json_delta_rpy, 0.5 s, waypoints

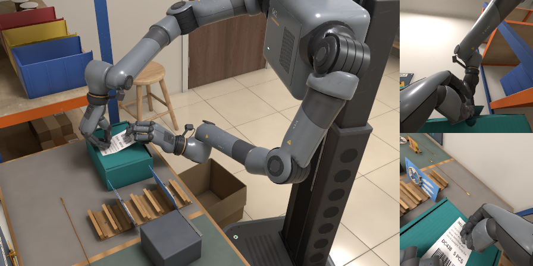R 633 -45 894, -36 -7 -93, 82 45 -35, 0, tips 15 41 122, 24 49 123, 6 47 122, -13 49 120. L 551 -63 910, 91 -36 -21, -33 -33 -89, 16, tips 16 -29 124, 25 -62 124, 6 -61 124, -13 -40 66. Base. Camera 567 981 1677, -18 -78 -60, -98 20 3

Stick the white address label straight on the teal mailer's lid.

{"right": {"position": {"x": 1.0, "y": -0.8, "z": -5.8}, "rotation": {"roll": -0.1, "pitch": 0.0, "yaw": 0.1}, "thumb": {"thumb_x": 4.8, "thumb_y": 29.1, "thumb_z": -14.1}, "index": {"index_x": -1.0, "index_y": -11.8, "index_z": -5.9}, "middle": {"middle_x": 0.0, "middle_y": -3.6, "middle_z": -2.0}, "ring": {"ring_x": 0.1, "ring_y": 2.3, "ring_z": 1.1}}, "left": {"position": {"x": -11.0, "y": -3.9, "z": 0.0}, "rotation": {"roll": 0.6, "pitch": 0.2, "yaw": -0.5}, "grip": 0.19, "thumb": {"thumb_x": 2.6, "thumb_y": 2.5, "thumb_z": 0.3}, "index": {"index_x": -0.4, "index_y": -0.1, "index_z": 0.0}, "middle": {"middle_x": 0.0, "middle_y": -0.3, "middle_z": 0.7}, "ring": {"ring_x": 0.0, "ring_y": 0.0, "ring_z": 0.1}}}
